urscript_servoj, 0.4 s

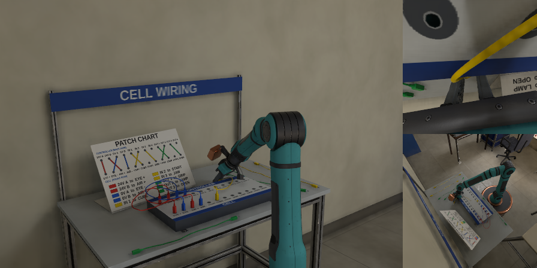R joints 27 2 115 42 40 -70, 712 -220 24, 61 17 -78, -27 96 0, 23. Camera -681 878 694, 79 -57 -24, -59 -81 -2
servoj([0.4647, 0.0368, 2.0132, 0.7339, 0.6905, -1.2255])
rq_move(202)

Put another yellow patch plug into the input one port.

rq_move(255)
